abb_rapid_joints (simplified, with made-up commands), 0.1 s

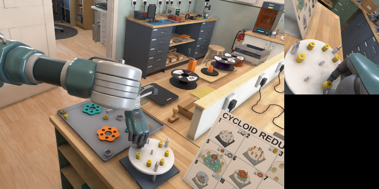R joints 101 66 -128 110 -112 98 -24, 407 -399 97, -2 -2 -100, -33 -94 2, 3, tips 15 33 124, 16 57 126, 7 45 63, -10 43 56, -22 42 51. Torso joints 774. Base. Camera -46 -775 659, 65 56 -51, 70 -70 12
MoveAbsJ [101.2,66.1,-128.2,110.1,-111.7,97.5,-23.8], v10, fine, tool0;
g_MoveTo 3.4;
Set_thumb [15.4,32.9,124.5];
Set_index [15.8,57.5,125.8];
Set_middle [6.7,45.3,62.7];
Set_ring [-10.0,43.0,55.7];
Set_little [-21.8,41.5,51.0];
Set_torso [774.1];
Set_base [0.0,0.0,0.0];

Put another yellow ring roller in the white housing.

MoveAbsJ [98.3,66.5,-125.7,109.8,-112.8,97.8,-23.9], v150, fine, tool0;
g_MoveTo 0.0;
Set_thumb [17.9,47.4,120.2];
Set_index [18.8,42.4,119.9];
Set_middle [6.6,44.9,63.0];
Set_ring [-10.4,42.4,55.7];
Set_little [-21.4,41.5,51.0];
Set_torso [778.0];
